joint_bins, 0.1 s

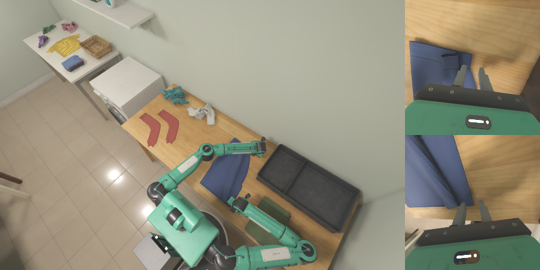R joints 81 47 -93 141 -102 74 -85, 349 -105 34, 0 26 -97, 0 -97 -26, 30. L joints 86 -3 -92 43 71 -90 47, 776 12 35, 17 26 -95, 2 -97 -26, 30. Torso joints 531. Base. Camera 76 -230 1415, 35 40 -84, 66 -75 -8

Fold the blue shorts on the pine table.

132 119 130 125 133 136 143 82 129 136 132 138 133 127 119 81 128 128 128 128
